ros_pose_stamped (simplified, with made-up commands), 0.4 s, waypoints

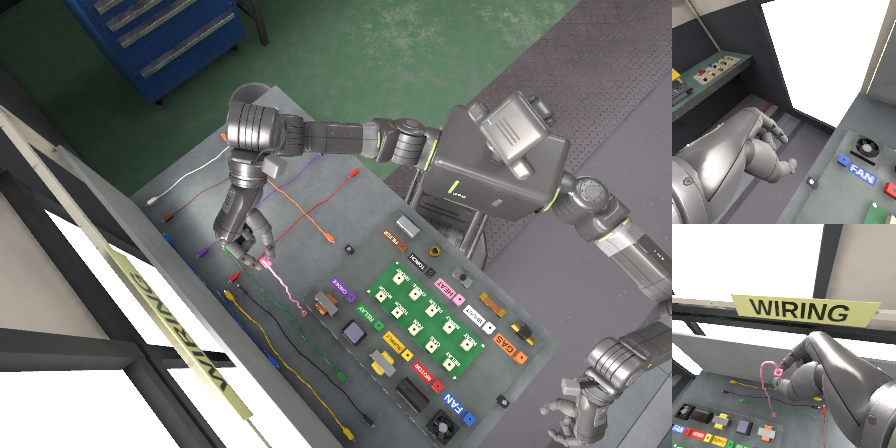R 518 -370 501, 31 53 -79, 87 -50 0, 2, tips 16 34 124, 16 58 126, 7 45 62, -10 43 56, -22 42 51. L 565 282 208, 20 -28 -94, -82 -57 0, 15, tips 15 -26 125, 15 -68 126, 6 -43 74, -10 -40 66, -21 -39 59. Base. Camera 629 -180 1169, -31 -13 -94, -38 93 -1
right_pose: {position: {x: 0.5178, y: -0.3700, z: 0.5005}, orientation: {x: -0.820, y: -0.473, z: -0.280, w: 0.162}}
right_gripper: {position: 0.0018}
right_thumb: {thumb_x: 0.0158, thumb_y: 0.0344, thumb_z: 0.1243}
right_index: {index_x: 0.0164, index_y: 0.0576, index_z: 0.1263}
right_middle: {middle_x: 0.0065, middle_y: 0.0448, middle_z: 0.0625}
right_ring: {ring_x: -0.0105, ring_y: 0.0426, ring_z: 0.0557}
right_little: {little_x: -0.0220, little_y: 0.0423, little_z: 0.0509}
left_pose: {position: {x: 0.5647, y: 0.2818, z: 0.2081}, orientation: {x: 0.873, y: -0.456, z: 0.154, w: 0.078}}
left_gripper: {position: 0.0150}
left_thumb: {thumb_x: 0.0146, thumb_y: -0.0255, thumb_z: 0.1245}
left_index: {index_x: 0.0152, index_y: -0.0677, index_z: 0.1255}
left_middle: {middle_x: 0.0063, middle_y: -0.0434, middle_z: 0.0739}
left_ring: {ring_x: -0.0098, ring_y: -0.0401, ring_z: 0.0664}
left_little: {little_x: -0.0214, little_y: -0.0390, little_z: 0.0594}
base: {forward: 0.0000, left: 0.0000, turn_left: 0.000}

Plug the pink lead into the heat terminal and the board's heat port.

right_pose: {position: {x: 0.5209, y: -0.3655, z: 0.5775}, orientation: {x: -0.820, y: -0.472, z: -0.280, w: 0.161}}
right_gripper: {position: 0.0000}
right_thumb: {thumb_x: 0.0175, thumb_y: 0.0443, thumb_z: 0.1217}
right_index: {index_x: 0.0177, index_y: 0.0475, index_z: 0.1232}
right_middle: {middle_x: 0.0065, middle_y: 0.0448, middle_z: 0.0624}
right_ring: {ring_x: -0.0107, ring_y: 0.0428, ring_z: 0.0553}
right_little: {little_x: -0.0216, little_y: 0.0423, little_z: 0.0510}
left_pose: {position: {x: 0.5646, y: 0.2818, z: 0.2081}, orientation: {x: 0.873, y: -0.456, z: 0.154, w: 0.079}}
left_gripper: {position: 0.0147}
left_thumb: {thumb_x: 0.0146, thumb_y: -0.0254, thumb_z: 0.1245}
left_index: {index_x: 0.0145, index_y: -0.0682, index_z: 0.1253}
left_middle: {middle_x: 0.0062, middle_y: -0.0433, middle_z: 0.0740}
left_ring: {ring_x: -0.0099, ring_y: -0.0402, ring_z: 0.0665}
left_little: {little_x: -0.0212, little_y: -0.0390, little_z: 0.0594}
base: {forward: 0.0000, left: -0.0001, turn_left: 0.000}
